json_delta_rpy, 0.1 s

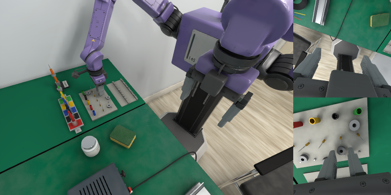R 460 -346 36, 0 0 -100, -18 -98 0, 28. L 431 137 340, 0 0 -100, 0 -100 0, 94. Base. Camera 692 182 600, -51 -44 -74, -71 70 7

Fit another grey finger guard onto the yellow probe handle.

{"right": {"position": {"x": 0.3, "y": 0.4, "z": -3.9}}}
